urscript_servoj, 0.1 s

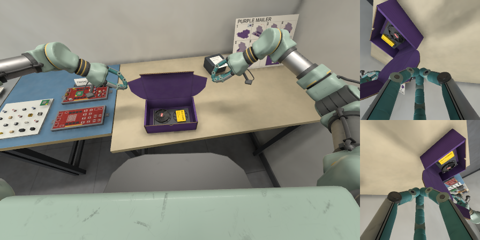R joints 68 44 -61 83 -104 84 77, 595 -180 200, 16 63 -76, -39 75 54, 0, tips 0 -8 147, 6 3 147, -7 3 146. L joints 93 57 -107 89 -70 54 89, 571 245 186, 24 -60 -76, 11 79 -60, 0, tips 0 7 147, 7 -5 147, -6 -5 147. Torso joints 446. Base. Head -2 57. Camera 96 -2 628, 53 -2 -85, -3 -100 0
servoj([1.1854, 0.7737, -1.0613, 1.4466, -1.8177, 1.4670, 1.3368]) # right
rq_move(255) # right
set_thumb([0.000, -0.008, 0.147]) # right
set_index([0.006, 0.003, 0.147]) # right
set_middle([-0.007, 0.003, 0.146]) # right
servoj([1.6269, 0.9876, -1.8648, 1.5554, -1.2184, 0.9371, 1.5562]) # left
rq_move(255) # left
set_thumb([0.000, 0.007, 0.147]) # left
set_index([0.007, -0.005, 0.147]) # left
set_middle([-0.006, -0.005, 0.147]) # left
set_torso([0.446])
set_base([0.000, 0.000, 0.0000])
set_head([-0.0279, 1.0021])

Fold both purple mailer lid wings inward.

servoj([1.1603, 0.7400, -1.0570, 1.4285, -1.8427, 1.4461, 1.5307]) # right
set_thumb([0.000, -0.005, 0.145]) # right
set_index([0.001, 0.001, 0.144]) # right
set_middle([-0.002, 0.001, 0.144]) # right
servoj([1.6272, 0.9882, -1.8648, 1.5563, -1.2185, 0.9369, 1.5566]) # left
set_thumb([0.000, 0.002, 0.145]) # left
set_index([0.002, -0.002, 0.144]) # left
set_middle([-0.001, -0.002, 0.144]) # left
set_base([0.000, 0.000, -0.0001])
